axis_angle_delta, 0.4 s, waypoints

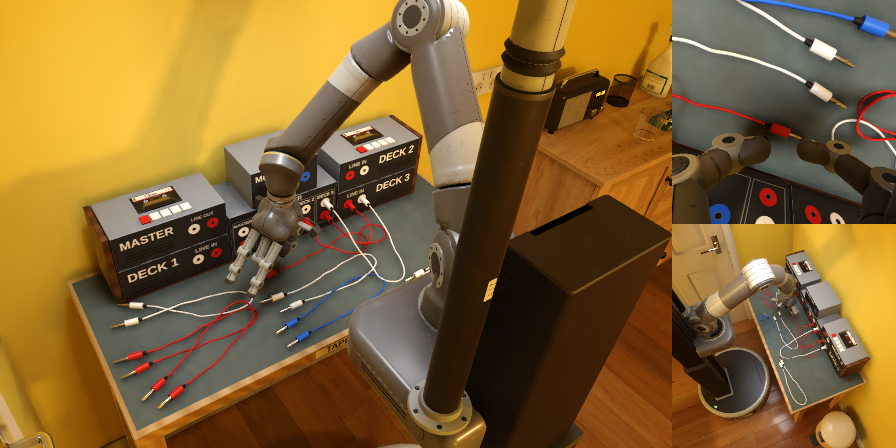R 527 95 71, 6 5 -100, -38 92 2, 23, tips 0 -25 158, 30 125 157, 0 22 160, -30 125 157. Camera -363 570 996, 63 -45 -63, -55 -83 4

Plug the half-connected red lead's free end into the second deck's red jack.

position: 3.6 0.6 -0.4; rotation: 0.29 -0.03 0.96 28.3; gripper: 2.4; thumb: 0.0 0.0 0.0; index: 0.0 0.0 0.0; middle: 0.0 0.0 0.0; ring: 0.0 0.0 0.0
